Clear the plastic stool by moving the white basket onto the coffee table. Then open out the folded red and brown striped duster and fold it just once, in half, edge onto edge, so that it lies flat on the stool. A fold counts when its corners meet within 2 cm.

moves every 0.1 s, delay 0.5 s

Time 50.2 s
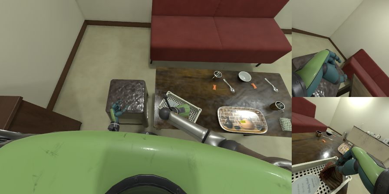C566 R566688314530593523592465519000t515536625i524549625m505549626r490543556l478542551e591626247 L461689321565510575576500435028t515483624i515424626m506456575r490460566l479461559e400624244

R488460512491486506500e510488517
R485463513491486505500e504490520
R477469514491488503500e492495526
R467476516492490500500e479497536
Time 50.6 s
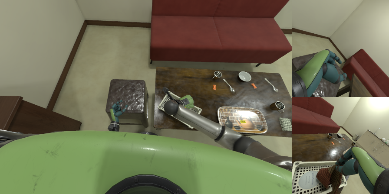C566 R561668319515598514586480546000t515536625i524549625m505549626r490543556l478542551e601620251 L461689321565510575576500435026t515482624i515425626m506456574r490460566l478461560e400624244

R463484515494492498500e485481552
R475492510497496498500e501458561
R487496506498499497500e503460548
R489498505497499498500e495477530
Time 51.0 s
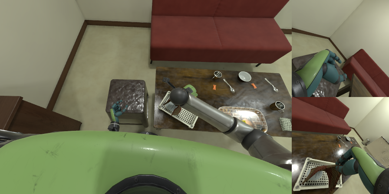C566 R553652324505600503576494565000t515536625i524549625m505549626r490543556l478542551e602616260 L461689321565510575576500435026t515482624i515425626m506456574r490460566l478461560e400624244

R485498506497498498500e489483524
R485497506498498498500e488483524
R483496507498498498500e485482524
R470494512496496496500e470477533
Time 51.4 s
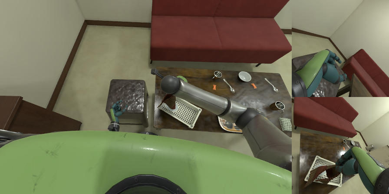C566 R542647329509600498571496570000t515536625i524549625m505549626r490543556l478542551e599603282 L461689321565511575576500435026t515482624i515425626m506456574r490460566l478461560e401624244

R456491517494494494500e454473540
R449489519494494494500e445474536
R449490518494494494500e443480526
R450490519493494493500e441485518
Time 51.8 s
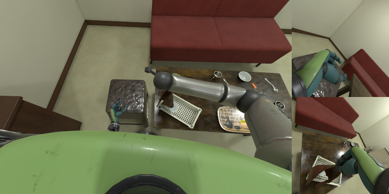C566 R536646331512599494569496572000t515536625i524549625m505549626r490543556l478542551e593596293 L461689321565510575576500435026t515482624i515425626m506456574r490460566l478461560e400624244

R450490519494494493500e441487512
R451490518494493494500e442487506
R456491516495494495500e446488501
R467493513497496496500e458490499
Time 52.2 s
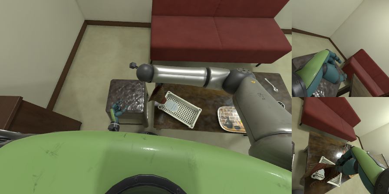C566 R515642339523596486562497579000t515536625i524549625m505549626r490543556l478542551e570585308 L461689321565510575576500435026t515482624i515425626m506456574r490460566l478461560e401624244

R478496508498497498500
R490498504499498499500
hold
hold
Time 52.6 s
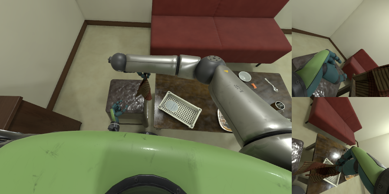C566 R496638346532592480554499584000t515536625i524549625m505549626r490543556l478542551e544579311 L461689321565510575576500435026t515482624i515425626m506456574r490460566l478461560e400624244

hold
hold
hold
hold
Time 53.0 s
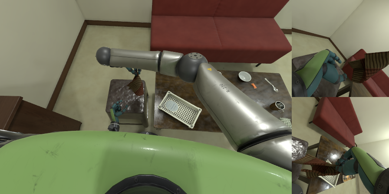C566 R488636349536591478551500586000t515536625i524549625m505549626r490543556l478542551e536577310 L461689321565510575576500435026t515482624i515425626m506456574r490460566l478461560e400624244

hold
hold
hold
hold
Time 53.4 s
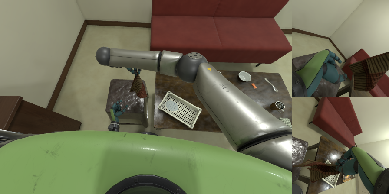C566 R488636349536591479551500586000t515536625i524549625m505549626r490543556l478542551e537577310 L461689321565510575576500435026t515482624i515425626m506456574r490460566l478461560e400624244

hold
hold
hold
hold
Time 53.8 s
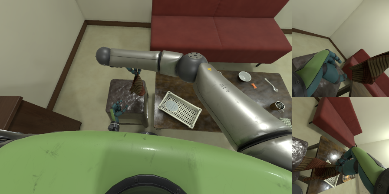C566 R488636349536591479551500586000t515536625i524549625m505549626r490543556l478542551e537577310 L461689321565510575576500435026t515482624i515425626m506456574r490460566l478461560e400624244

hold
hold
hold
hold
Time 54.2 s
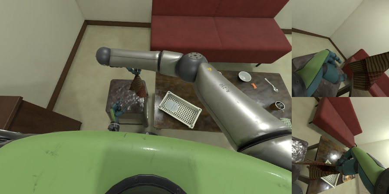C566 R488636349536591479551500586000t515536625i524549625m505549626r490543556l478542551e537577310 L461689321565510575576500435026t515482624i515425626m506456574r490460566l478461560e400624244

hold
hold
hold
hold
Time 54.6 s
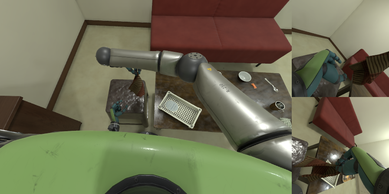C566 R488636349536591479551500586000t515536625i524549625m505549626r490543556l478542551e537577310 L461689321565510575576500435026t515482624i515425626m506456574r490460566l478461560e400624244

hold
hold
hold
hold
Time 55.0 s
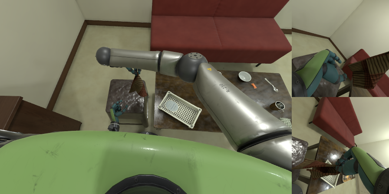C566 R488636349536591479551500586000t515536625i524549625m505549626r490543556l478542551e537577310 L461689321565510575576500435026t515482624i515425626m506456574r490460566l478461560e400624244

hold
hold
hold
hold
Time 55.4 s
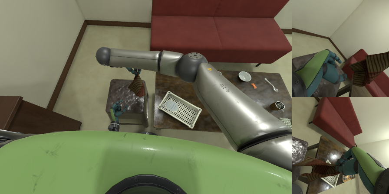C566 R488636349536591479551500586000t515536625i524549625m505549626r490543556l478542551e537577310 L461689321565510575576500435026t515482624i515425626m506456574r490460566l478461560e400624244

hold
hold
hold
hold
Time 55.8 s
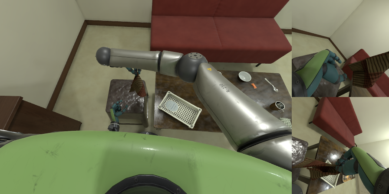C566 R488636349536591479551500586000t515536625i524549625m505549626r490543556l478542551e537577310 L461689321565510575576500435026t515482624i515425626m506456574r490460566l478461560e400624244

hold
hold
hold
hold
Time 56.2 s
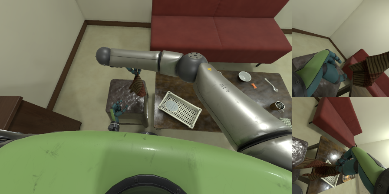C566 R488636349536591479551500586000t515536625i524549625m505549626r490543556l478542551e537577310 L461689321565510575576500435026t515482624i515425626m506456574r490460566l478461560e400624244

hold
hold
hold
hold
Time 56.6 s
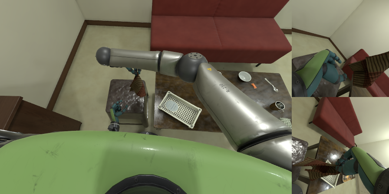C566 R488636349536591479551500586000t515536625i524549625m505549626r490543556l478542551e537577310 L461689321565510575576500435026t515482624i515425626m506456574r490460566l478461560e400624244

hold
hold
hold
hold
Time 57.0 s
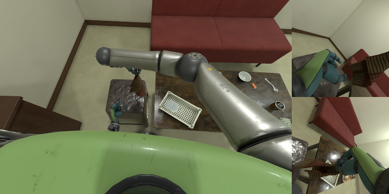C566 R488636349536591479551500586000t515536625i524549625m505549626r490543556l478542551e537577310 L461689321565510575576500435026t515482624i515425626m506456574r490460566l478461560e400624244

hold
hold
hold
hold
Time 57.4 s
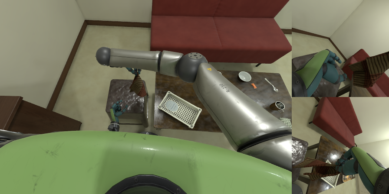C566 R488636349536591479551500586000t515536625i524549625m505549626r490543556l478542551e537577310 L461689321565510575576500435026t515482624i515425626m506456574r490460566l478461560e400624244

hold
hold
hold
hold
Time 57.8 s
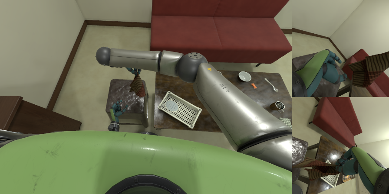C566 R488636349536591479551500586000t515536625i524549625m505549626r490543556l478542551e537577310 L461689321565510575576500435026t515482624i515425626m506456574r490460566l478461560e400624244

hold
hold
hold
hold
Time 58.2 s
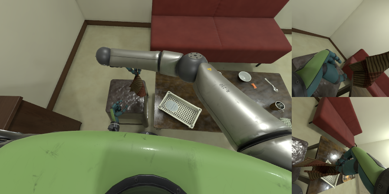C566 R488636349536591479551500586000t515536625i524549625m505549626r490543556l478542551e537577310 L461689321565510575576500435026t515482624i515425626m506456574r490460566l478461560e400624244

hold
hold
hold
hold
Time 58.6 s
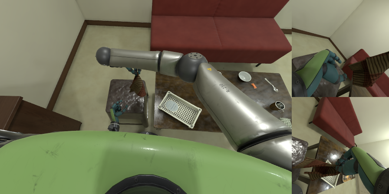C566 R488636349536591479551500586000t515536625i524549625m505549626r490543556l478542551e537577310 L461689321565510575576500435026t515482624i515425626m506456574r490460566l478461560e400624244

hold
hold
hold
hold
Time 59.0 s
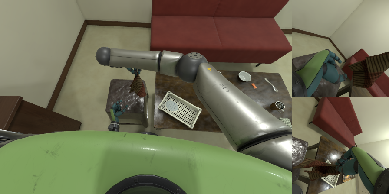C566 R488636349536591479551500586000t515536625i524549625m505549626r490543556l478542551e537577310 L461689321565510575576500435026t515482624i515425626m506456574r490460566l478461560e400624244

hold
hold
hold
hold
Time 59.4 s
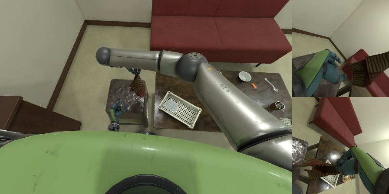C566 R488636349536591479551500586000t515536625i524549625m505549626r490543556l478542551e537577310 L461689321565510575576500435026t515482624i515425626m506456574r490460566l478461560e400624244

hold
hold
hold
L501501508500502500500
